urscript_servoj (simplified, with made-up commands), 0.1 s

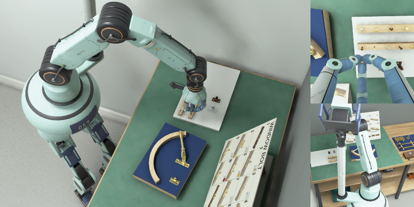R joints -36 30 99 -6 45 -42, 401 305 78, 0 1 -100, 14 99 1, 1, tips 0 -9 146, 8 4 146, -7 4 146. Torso joints 282. Base. Camera 983 -470 1550, -40 39 -83, 72 70 -2
servoj([-0.6335, 0.5244, 1.7303, -0.1029, 0.7799, -0.7244])
rq_move(253)
set_thumb([0.000, -0.009, 0.146])
set_index([0.008, 0.004, 0.146])
set_middle([-0.007, 0.004, 0.146])
set_torso([0.282])
set_base([0.000, 0.000, 0.0000])

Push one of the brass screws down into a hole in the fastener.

servoj([-0.5416, 0.5066, 1.7072, -0.0970, 0.8179, -0.7981])
rq_move(255)
set_thumb([0.000, -0.007, 0.146])
set_index([0.006, 0.003, 0.145])
